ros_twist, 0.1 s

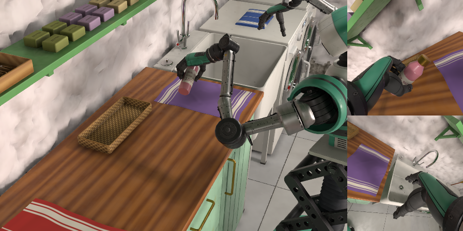R 463 -219 305, 1 0 -100, 100 0 1, 96, tips 15 -12 123, 21 106 124, 4 106 125, -13 107 122, -28 104 102. L 566 227 227, 26 4 -96, -87 -41 -26, 40, tips 15 -20 124, 20 -74 125, 4 -76 125, -12 -74 122, -27 -72 109. Base. Camera -406 1486 1070, 54 -64 -54, -77 -64 0

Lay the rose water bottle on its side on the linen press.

right_twist: {linear: {x: 0.000, y: 0.000, z: 0.000}, angular: {x: 0.00, y: 0.00, z: 0.00}}
right_gripper: {position: 0.096}
right_thumb: {thumb_x: 0.000, thumb_y: 0.000, thumb_z: 0.000}
right_index: {index_x: 0.000, index_y: 0.000, index_z: 0.000}
right_middle: {middle_x: 0.000, middle_y: 0.000, middle_z: 0.000}
right_ring: {ring_x: 0.000, ring_y: 0.000, ring_z: 0.000}
right_little: {little_x: 0.000, little_y: 0.000, little_z: 0.000}
left_twist: {linear: {x: 0.041, y: -0.255, z: 0.027}, angular: {x: 0.47, y: 0.53, z: -0.47}}
left_gripper: {position: 0.025}
left_thumb: {thumb_x: 0.000, thumb_y: 0.000, thumb_z: 0.000}
left_index: {index_x: 0.000, index_y: 0.000, index_z: 0.000}
left_middle: {middle_x: 0.000, middle_y: 0.000, middle_z: 0.000}
left_ring: {ring_x: 0.000, ring_y: 0.000, ring_z: 0.000}
left_little: {little_x: 0.000, little_y: 0.000, little_z: 0.000}
cmd_vel: {linear: {x: 0.000, y: 0.000}, angular: {z: 0.00}}
